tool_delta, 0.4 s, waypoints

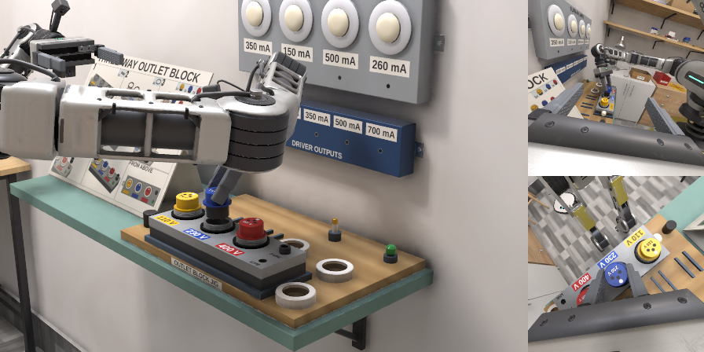R -76 382 1126, -50 86 -13, -24 0 97, 36. L -318 213 1364, 69 7 -72, -73 -1 -69, 110. Camera 506, 0 30 95, 100 0 0

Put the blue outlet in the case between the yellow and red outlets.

R495501509500500500489 L500500500
